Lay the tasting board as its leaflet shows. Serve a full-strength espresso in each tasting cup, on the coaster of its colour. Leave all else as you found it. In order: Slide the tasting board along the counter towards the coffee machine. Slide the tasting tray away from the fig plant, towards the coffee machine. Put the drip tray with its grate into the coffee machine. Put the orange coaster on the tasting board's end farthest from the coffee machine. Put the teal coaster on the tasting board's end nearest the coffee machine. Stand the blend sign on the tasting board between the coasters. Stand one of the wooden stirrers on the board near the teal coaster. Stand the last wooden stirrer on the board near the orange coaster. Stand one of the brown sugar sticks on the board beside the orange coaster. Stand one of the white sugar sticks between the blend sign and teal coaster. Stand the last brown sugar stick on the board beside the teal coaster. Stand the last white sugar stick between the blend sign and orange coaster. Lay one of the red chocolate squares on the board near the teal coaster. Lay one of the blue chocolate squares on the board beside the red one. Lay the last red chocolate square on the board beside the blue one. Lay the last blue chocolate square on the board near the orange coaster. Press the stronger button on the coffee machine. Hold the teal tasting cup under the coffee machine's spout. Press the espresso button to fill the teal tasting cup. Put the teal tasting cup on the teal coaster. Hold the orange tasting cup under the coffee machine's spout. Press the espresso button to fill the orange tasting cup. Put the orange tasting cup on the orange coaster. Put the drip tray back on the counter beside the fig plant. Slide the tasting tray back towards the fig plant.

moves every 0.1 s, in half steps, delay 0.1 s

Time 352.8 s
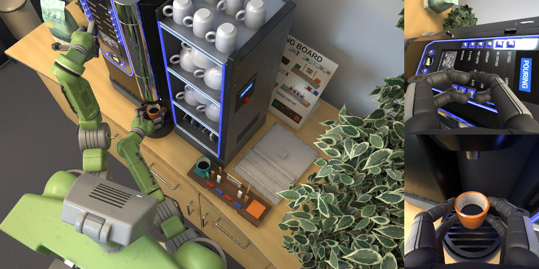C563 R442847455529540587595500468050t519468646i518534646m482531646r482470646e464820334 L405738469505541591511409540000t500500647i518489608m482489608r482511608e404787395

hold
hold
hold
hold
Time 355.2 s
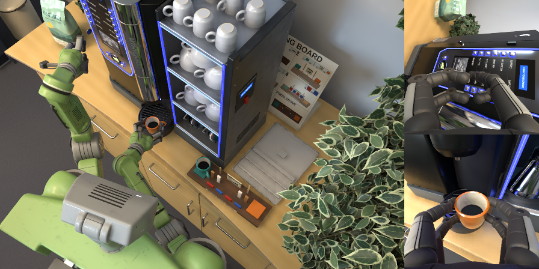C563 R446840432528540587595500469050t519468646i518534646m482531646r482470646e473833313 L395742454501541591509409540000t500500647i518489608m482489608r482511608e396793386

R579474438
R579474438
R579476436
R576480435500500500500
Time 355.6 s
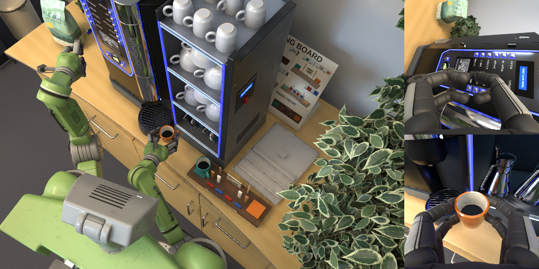C563 R463835419528540587595500469050t519468646i518534646m482531646r482470646e484837300 L394742453501541591509409540000t500500647i518489608m482489608r482511608e396793386

R575482433
R573486432
R571492433
R571494433
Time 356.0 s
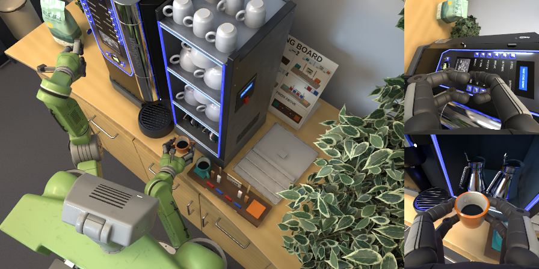C563 R478832404527540587595501470050t519468646i518534646m482531646r482470646e494839285 L394742453501541591509409540000t500500647i518489608m482489608r482511608e396793386

R568496432
R566496432
R566498432
R565498433
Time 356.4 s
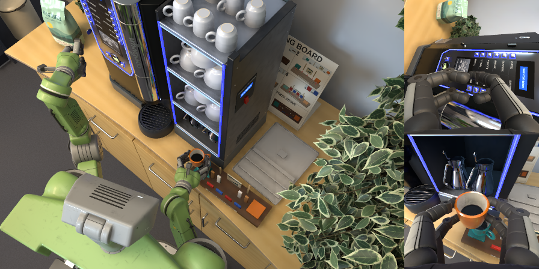C563 R495832389527541587595501470050t519468646i518534646m482531646r482470646e500837267 L394742453501541591509409540000t500500647i518489608m482489608r482511608e396793386

R563498436
R557498440
R551498447
R543498456
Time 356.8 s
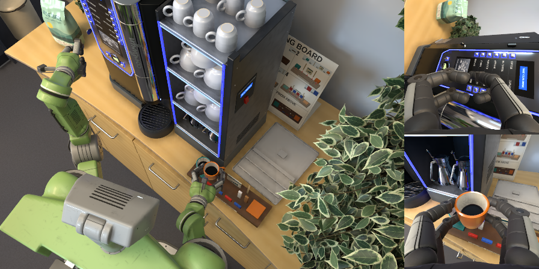C563 R505831377528540587595500470050t519468646i518534646m482531646r482470646e499833250 L394742453501541591509409540000t500500647i518489608m482489608r482511608e396793386

R535498463
R527498470
R521498477
R512498487502500499500
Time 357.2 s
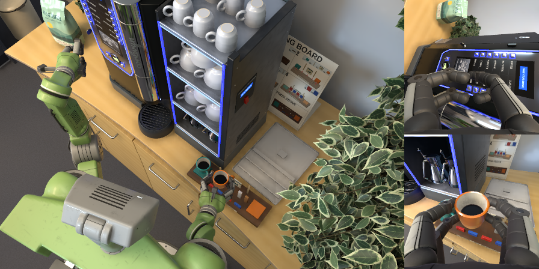C563 R513831370528540587595500469050t519468646i518534646m482531646r482470646e493829242 L394742453500541591509409540000t500500647i518489608m482489608r482511608e396793386

hold
hold
hold
B499496500
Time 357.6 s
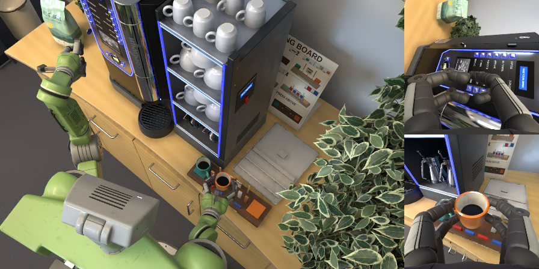C563 R514831369528540587595500469050t519468646i518534646m482531646r482470646e493829241 L394742453500541591509409540000t500500647i518489608m482489608r482511608e396793386

B497486500
B494471500
L510492488501500502500 B491458500
B489449500
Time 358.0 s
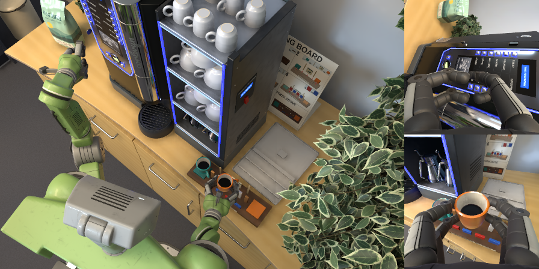C563 R521831363528540587595500469050t519468646i518534646m482531646r482470646e501829233 L401743447501541591508409541000t500500647i518489608m482489608r482511608e405793379

B489445500
B489447500
B490454500
B493466500
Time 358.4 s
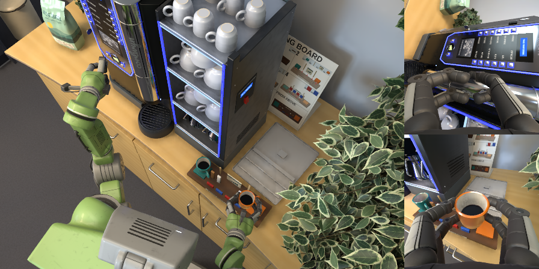C563 R541831346528540588595501470050t519468646i518534646m482531646r482470646e519829219 L422741429500540591509409540000t500500647i518489608m482489608r482511608e422793364

L486506508 B496481500
hold
hold
hold
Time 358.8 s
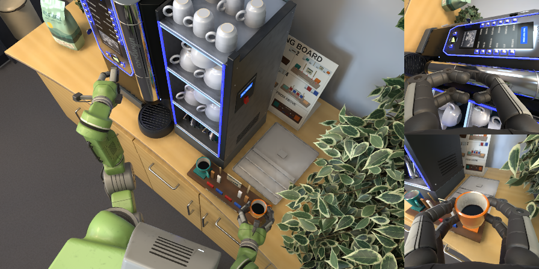C563 R543831344528540587595500470050t519468646i518534646m482531646r482470646e523829216 L424742427500541591509409541000t500500647i518489608m482489608r482511608e425793361

hold
hold
hold
hold
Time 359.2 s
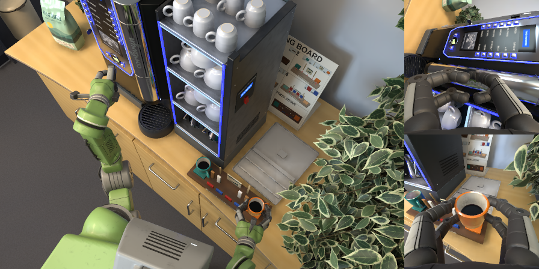C563 R543831344528540587595500469050t519468646i518534646m482531646r482470646e522829216 L424742428500541591509409541000t500500647i518489608m482489608r482511608e426793361

hold
hold
R497498499
R499502498
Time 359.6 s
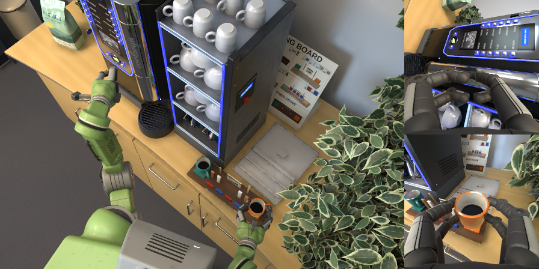C563 R543831344528540587595500469050t519468646i518534646m482531646r482470646e522829216 L424742428500541591509409541000t500500647i518489608m482489608r482511608e426793361

R502512495
R502520495
R502528495
R502534495
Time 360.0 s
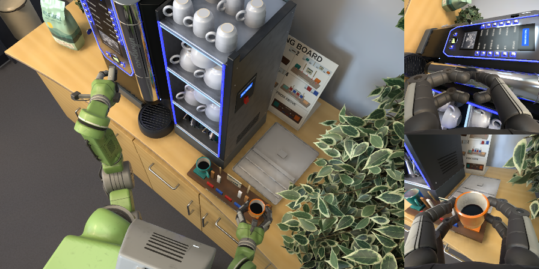C563 R543834344528540587595500469050t519468646i518534646m482531646r482470646e522829214 L424742427500541591509409541000t500500647i518489608m482489608r482511608e426793361

R502540495
R500540496
R502538493
R502532493
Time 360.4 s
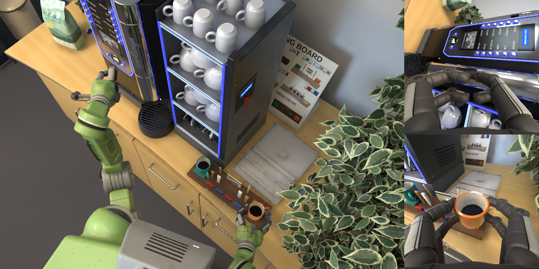C563 R544844343528540587595500469050t519468646i518534646m482531646r482470646e521829212 L424742428500541591509409541000t500500647i518489608m482489608r482511608e426793361

R502526495
R500516496
R499506498e500510500 Le499500498
hold
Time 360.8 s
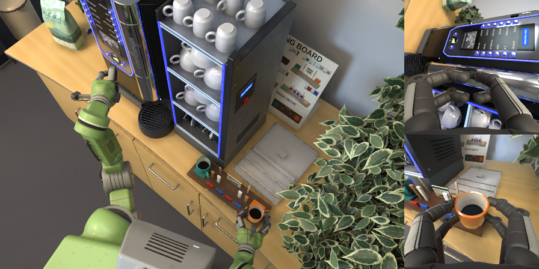C563 R544848343528540587595500469050t519468646i518534646m482531646r482470646e521829211 L424742427500541591509409541000t500500647i518489608m482489608r482511608e426793361

hold
hold
R505504507e497490510
R509510518
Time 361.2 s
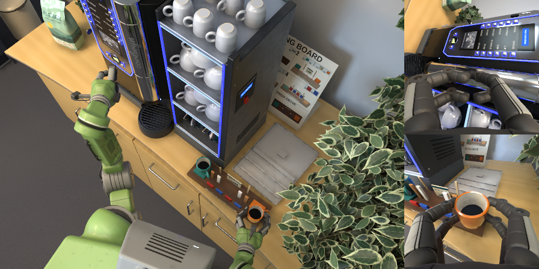C563 R544848344528540587595500469050t519468646i518534646m482531646r482470646e520829212 L424742427500541591509409541000t500500647i518489608m482489608r482511608e426793361

R510514526
R509516529
R510514526
R507512519
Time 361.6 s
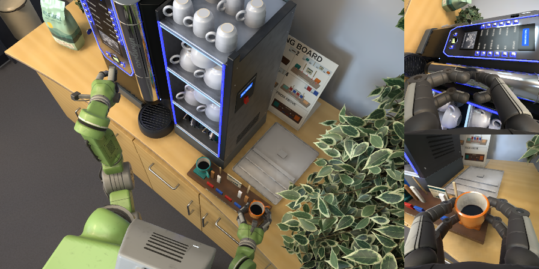C563 R546851349528540587595500469050t519468646i518534646m482531646r482470646e519832219 L424743427500541591509409541000t500500647i518489608m482489608r482511608e426793360

R503510507
R500510500
R501506497
hold
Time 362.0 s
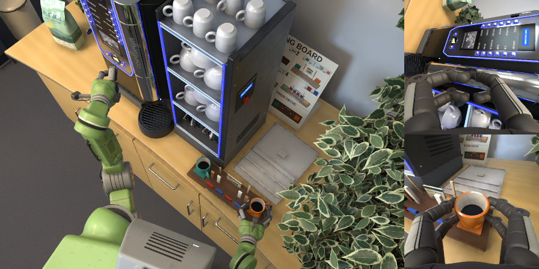C563 R547854351528540587595500469050t519468646i518534646m482531646r482470646e519833220 L424742427500541591509409541000t500500647i518489608m482489608r482511608e426793360

hold
hold
Rt500510498i500485497m500486497r500513497
Rt500500499i500499500m500499500r500501500
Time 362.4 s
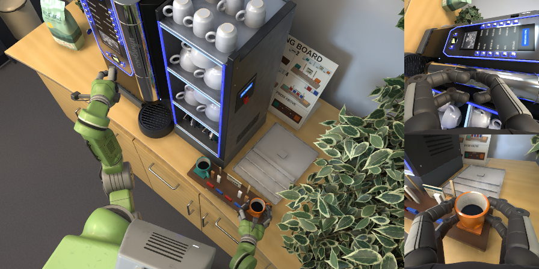C563 R547854351528540587595500469050t519468646i518534646m482531646r482470646e519833220 L424742427500541591509409541000t500500647i518489608m482489608r482511608e426793360

Rt500499500i500501500m500501500r500499500
Rt500499500i500502500m500501500r500499500
Rt500499500i500502500m500502500r500498500
Rt500498500i500502500m500502500r500498500
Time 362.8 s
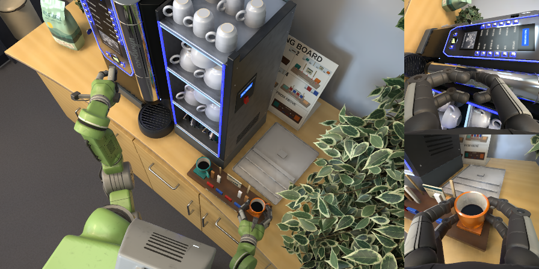C563 R547854351528540587595500469055t519465646i518536646m482534647r482468646e519833220 L424742427500541591509409541000t500500647i518489608m482489608r482511608e426793360

Rt500492500i500507500m500508500r500490500
Rt500492500i500506500r500491500
Rt500495500i500503500
Rt500499500
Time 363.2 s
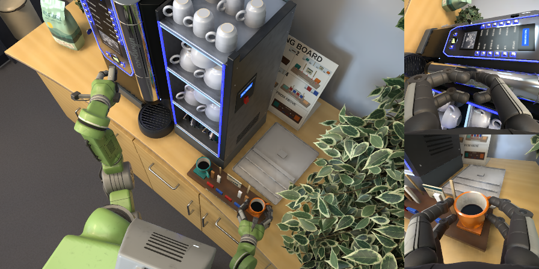C563 R547854351528540587595500469068t519458646i518542646m482540647r482459646e519833220 L424742427500541591509409541000t500500647i518489608m482489608r482511608e426793360

R497496493
R496490484
R491484471
R487478460
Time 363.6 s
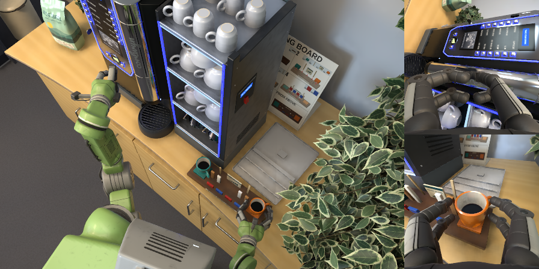C563 R546852348528540587595500469069t519458646i518542646m482541647r482458646e519831217 L424743428500541591509409541000t500500647i518489608m482489608r482511608e426793360

R485468459
R481456462498502501500
R474444476
R466432494496504500500e563506519
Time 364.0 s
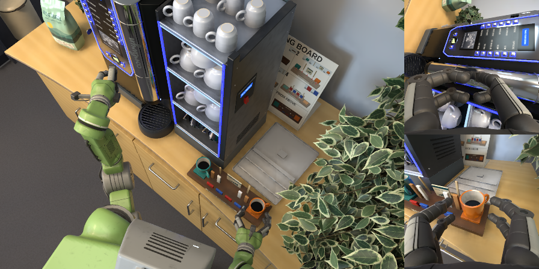C563 R542845341528541587595500469069t519458646i518542646m482542647r482458646e525827210 L424742427500541591509409541000t500500647i518489608m482489608r482511608e426793360

R457436516496506500500e567526558
R444450538496506501500
R431472556
R422486566498504501500
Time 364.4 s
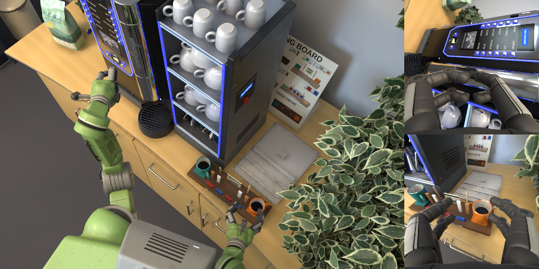C563 R532834346531543585594500466068t519458646i518542646m482542647r482458646e535833227 L424742427500541591509409541000t500500647i518489608m482489608r482511608e426793360

R418494571496504501500
R418496571
R420496571499500503500
R421496568499500503500
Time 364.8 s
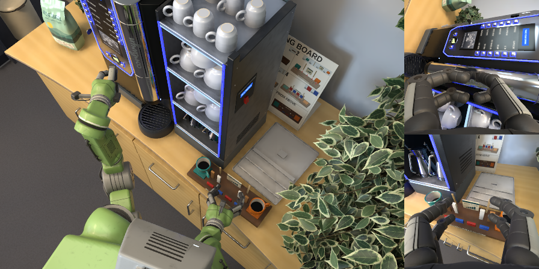C563 R512833364533545583593500463068t519458646i518542646m482542647r482458646e527838252 L424743428500541591509409541000t500500647i518489608m482489608r482511608e426793360

R428498563498502501500
R434498559498502501500
R446498550499500503500
R455498540
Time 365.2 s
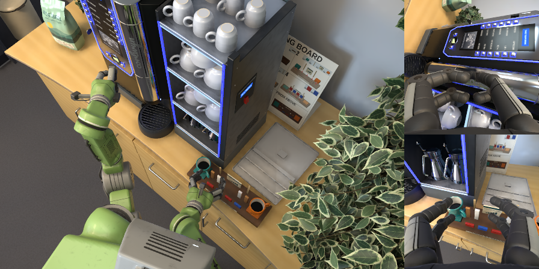C563 R499832376535546582592499461068t519458646i518542646m482542647r482458646e516836269 L424743428500541591509409541000t500500647i518489608m482489608r482511608e426793360

R466498530498498501500
R474498521498500501500
R483498513
hold
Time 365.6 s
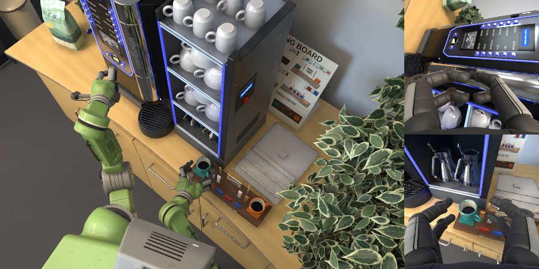C563 R492832383535547581592499461068t519458646i518542646m482542647r482458646e511835275 L424742428500541591509409541000t500500647i518489608m482489608r482511608e426793360

hold
hold
hold
hold
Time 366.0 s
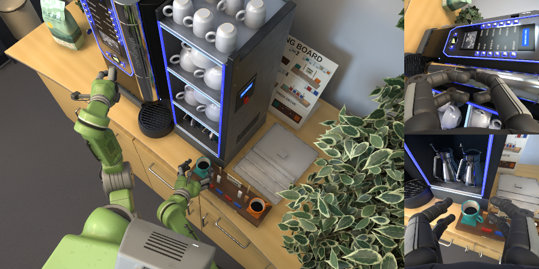C563 R492832383534547581592500461068t519458646i518542646m482542647r482458646e511835275 L424742427500541591509409541000t500500647i518489608m482489608r482511608e426793360

Rm500501500
Rt500491501i500509501m500510501r500490501
Rt500469498i500530498m500530498r500470498
Rt500454489i500546490m500544491r500456491
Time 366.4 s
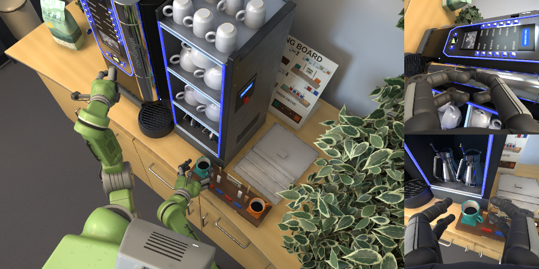C563 R492832383534547581592500461080t519451647i518548647m482548647r482452647e511835275 L424743428500541591509409541000t500500647i518489608m482489608r482511608e426793360

Rt500456482i500545484m500548482r500452482
Rt500473484i500532483m500533483r500468483
Rt500487490m500516489r500484489
Rt500493494i500507495
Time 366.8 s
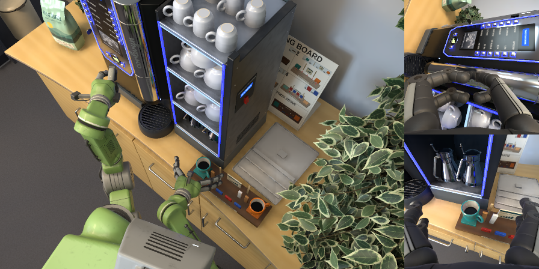C563 R492832383534547581592500461126t519406634i518598632m482600631r482401631e511835275 L424742428500541591509409541000t500500647i518489608m482489608r482511608e426793360

Rt500494494
Rt500499498
B500501500
B502507500
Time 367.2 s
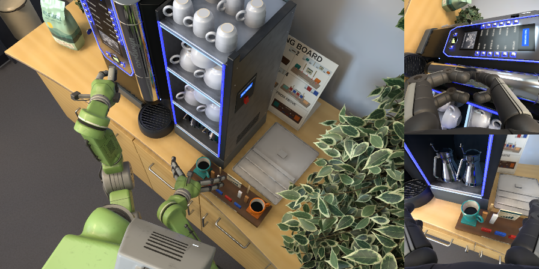C563 R492832383534547581592500461126t519399627i518603629m482602629r482399630e511835275 L424742428500541591509409541000t500500647i518489608m482489608r482511608e426793360

B504518500
B506530500
B508540500
B510547500
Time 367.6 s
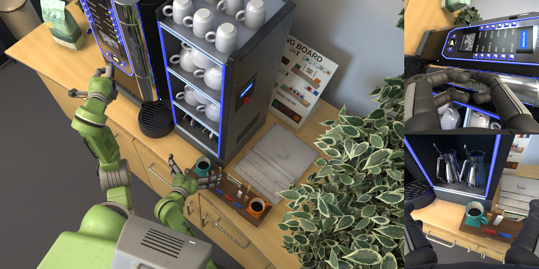C563 R486832388534547582592500461126t519399627i518603629m482602629r482399630e502835283 L419742432500540591509409540000t500500647i518489608m482489608r482511608e417793368

B511551500
B511553500
B510551500
B510547501
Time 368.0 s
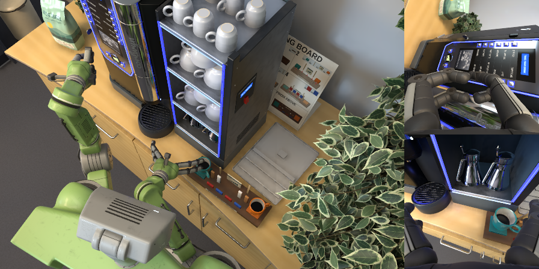C563 R465832406534547581592499461126t519399627i518602629m482602629r482399630e485835297 L397743450500541591509409541000t500500647i518489608m482489608r482511608e399793383

B509541501
B507532500
B504522500
B502510500
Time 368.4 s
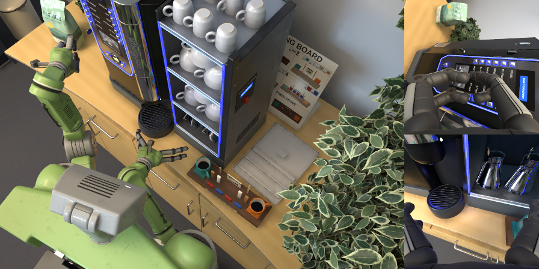C563 R453832415534547581592499461126t519399627i518602629m482602629r482399630e474835307 L385743460500541591509409541000t500500647i518489608m482489608r482511608e388793392

hold
hold
hold
hold
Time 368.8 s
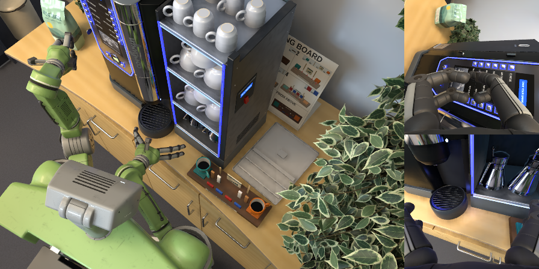C563 R454832415534547581592500461126t519399627i518602629m482602629r482399630e474835307 L387742459500541591509409540000t500500647i518489608m482489608r482511608e388793392

hold
hold
hold
hold
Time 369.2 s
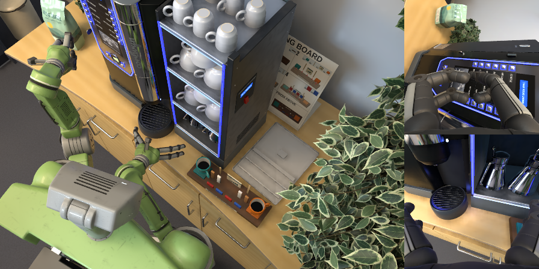C563 R453832416534547581592499461126t519399627i518602629m482602629r482399630e473835307 L385743460500541591509409541000t500500647i518489608m482489608r482511608e388793392

hold
R491510510
R478524525
R465536539
